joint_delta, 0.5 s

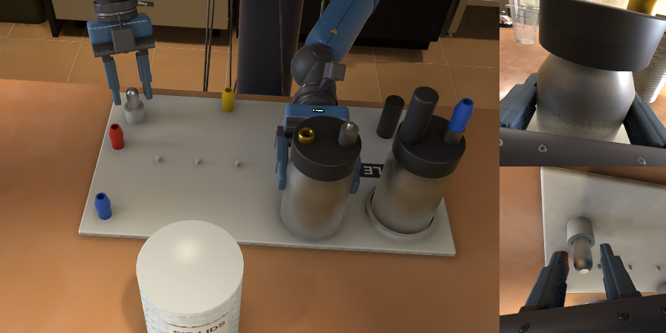R joints 5 0 120 12 -97 -25, 497 -206 68, 40 18 -90, -40 92 0, 40. L joints -20 5 86 -76 -24 -103, 663 101 95, 99 6 -8, 6 -100 0, 91. Torso joints 775. Camera 1193 20 736, -65 -2 -76, -9 99 5

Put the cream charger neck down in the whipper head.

R496500484498517500500 L500500496502500501490
